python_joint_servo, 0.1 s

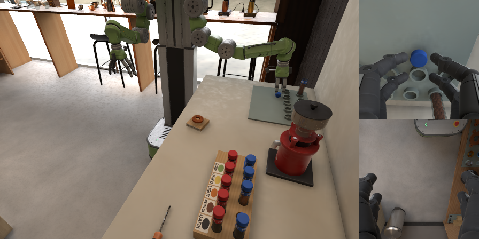R joints -1 -63 96 85 105 165 16, 338 -190 159, 0 0 -100, 0 100 0, 126, tips 18 -74 147, 18 74 147, -18 74 147, -18 -74 147. L joints 87 11 46 47 41 -121 -45, 103 725 60, 0 11 -99, -100 -1 0, 33, tips 19 24 147, 18 -25 147, -18 -25 147, -18 25 147. Torso joints 709. Base. Camera 1352 567 711, -74 -29 -61, -34 94 -3
right.servo_j([-0.025, -1.101, 1.680, 1.485, 1.829, 2.880, 0.283])
right.gripper.move(0.126)
right.move_thumb(0.018, -0.074, 0.147)
right.move_index(0.018, 0.074, 0.147)
right.move_middle(-0.018, 0.074, 0.147)
right.move_ring(-0.018, -0.074, 0.147)
left.servo_j([1.524, 0.195, 0.805, 0.823, 0.718, -2.112, -0.787])
left.gripper.move(0.033)
left.move_thumb(0.019, 0.024, 0.147)
left.move_index(0.018, -0.025, 0.147)
left.move_middle(-0.018, -0.025, 0.147)
left.move_ring(-0.018, 0.025, 0.147)
torso.move(0.709)
base.move(0.000, 0.000, 0.000)

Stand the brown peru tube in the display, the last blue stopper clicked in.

left.servo_j([1.525, 0.194, 0.806, 0.824, 0.719, -2.112, -0.788])
left.gripper.move(0.032)
left.move_thumb(0.019, 0.023, 0.147)
left.move_index(0.018, -0.023, 0.147)
left.move_middle(-0.018, -0.023, 0.147)
left.move_ring(-0.018, 0.023, 0.147)
